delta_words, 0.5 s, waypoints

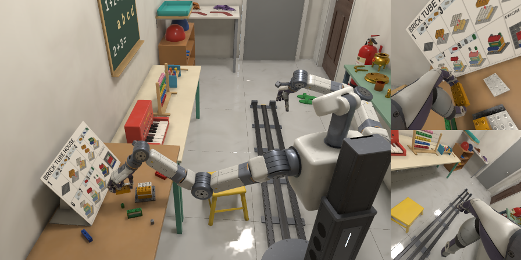R 458 842 1482, 0 100 0, -18 0 98, 96, tips 15 -12 123, 21 106 124, 4 106 125, -13 107 122, -28 104 102. L -348 982 1003, 0 100 0, 97 0 24, 58, tips 15 -11 124, 24 -83 125, 7 -83 125, -10 -42 56, -22 -42 51. Base. Camera 1076, -1 56 83, 100 2 0

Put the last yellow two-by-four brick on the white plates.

R right 0 L right 42 up 5 away 16 tipaway 0 close 15t502467493i499518498m500517496r500500500l500500500 B499500500
